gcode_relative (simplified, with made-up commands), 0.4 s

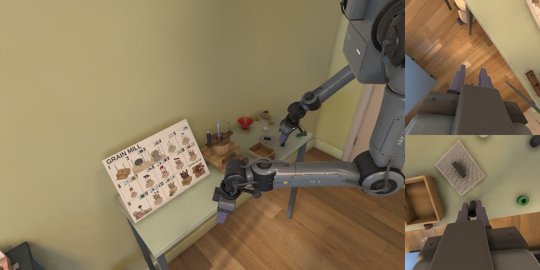R 218 -346 46, 21 -16 -97, -59 -81 1, 19. L 435 270 167, 26 2 -97, 6 -100 0, 34. Base. Camera 300 790 908, 25 -77 -59, -96 -25 -9

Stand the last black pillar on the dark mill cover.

T1 G91 G1 X5.8 Y1.7 Z31.5 A0.0 B0.0 C0.0 S9.8
